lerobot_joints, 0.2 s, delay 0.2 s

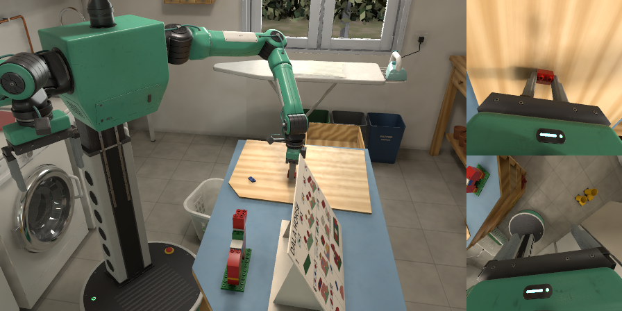R joints 124 73 -107 122 -74 98 -132, 445 -368 412, 0 0 -100, 0 -100 0, 110. L joints 69 73 -105 103 -106 58 -113, 458 466 29, -1 1 -100, -52 86 1, 31. Torso joints 779. Base. Camera 1193 -569 840, -62 60 -50, 71 71 -2
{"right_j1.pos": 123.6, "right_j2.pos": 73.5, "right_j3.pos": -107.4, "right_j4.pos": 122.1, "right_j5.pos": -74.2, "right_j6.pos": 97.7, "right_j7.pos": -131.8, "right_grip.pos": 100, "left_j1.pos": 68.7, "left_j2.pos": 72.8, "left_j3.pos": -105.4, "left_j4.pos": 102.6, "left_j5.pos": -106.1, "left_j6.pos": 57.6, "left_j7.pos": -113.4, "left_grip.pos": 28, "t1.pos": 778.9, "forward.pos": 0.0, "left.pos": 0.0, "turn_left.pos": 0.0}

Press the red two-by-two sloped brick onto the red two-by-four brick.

{"right_j1.pos": 123.6, "right_j2.pos": 73.5, "right_j3.pos": -107.4, "right_j4.pos": 122.0, "right_j5.pos": -74.2, "right_j6.pos": 97.6, "right_j7.pos": -131.9, "right_grip.pos": 100, "left_j1.pos": 72.7, "left_j2.pos": 73.8, "left_j3.pos": -101.5, "left_j4.pos": 110.7, "left_j5.pos": -105.4, "left_j6.pos": 66.3, "left_j7.pos": -102.0, "left_grip.pos": 19, "t1.pos": 778.9, "forward.pos": 0.0, "left.pos": 0.1, "turn_left.pos": 0.0}
